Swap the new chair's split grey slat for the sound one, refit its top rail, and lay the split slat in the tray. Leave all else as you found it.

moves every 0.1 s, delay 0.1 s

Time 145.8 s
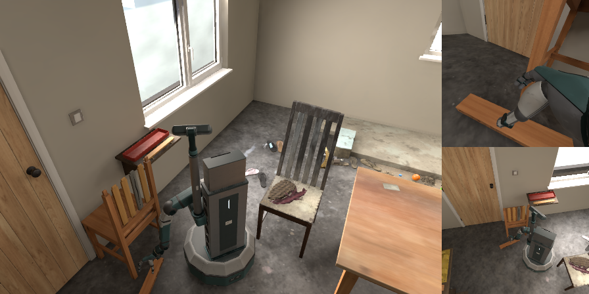C535 R360973527489583445402499518084t515497624i521596625m504597626e413846563

hold
R501490500501499501500t500504500i500495500m500496500
R501479501502498502500t500512500i500488500m500489499
R500470503504496505500i500488500m500489500
R501465504506493507500t500509500i500495500m500494500
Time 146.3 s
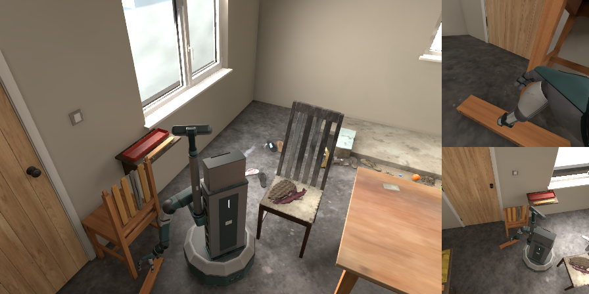C535 R360968527489584446401497516075t515501625i521591625m504593626e412841562

R501462504508491510500t500503500i500497500m500495500
R501463505510490511500i500497500m500499500
R502465506511490512500t501512499i500490499m500495499
R502466505511490512500t500504500i500497500m500498500
R502466505512490512500t501514498i500492499m500494499
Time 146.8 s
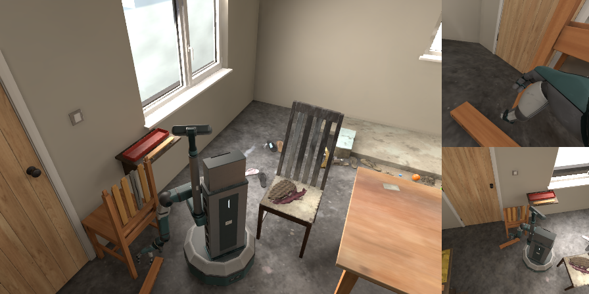C535 R360949531480588457402478499055t515511625i521580625m504584625e409824562

R502467506512490512500t500495500i501505500m500501500
R502468506512491512500
R502469506512491512500
R502469506512492512500
R502468506512492513500
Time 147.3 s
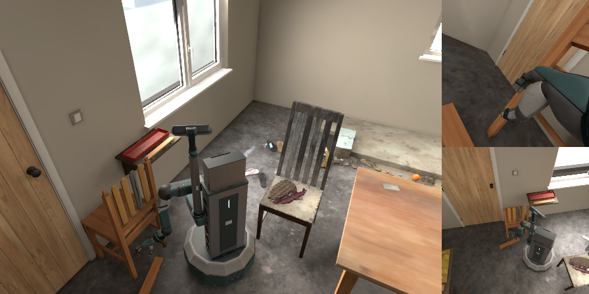C535 R360932535466590472412459476055t515512624i521582625m504583625e410809563

R502468506513492513500
R501469506513493512500
R501470507513494512500
R501470507513494513500
R501469507513494513500
